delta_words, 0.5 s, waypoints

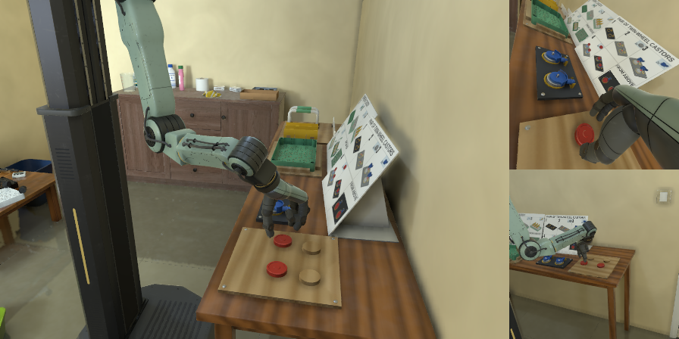R 82 505 833, 0 100 0, 83 0 56, 60, tips 20 17 149, 31 96 150, 8 96 150, -14 48 80. Base. Camera 1363, 1 38 93, 100 -1 0

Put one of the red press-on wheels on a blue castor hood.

R right 1 down 27 away 1 close 6t500505500i500496500m500496500r500500500 B500500500
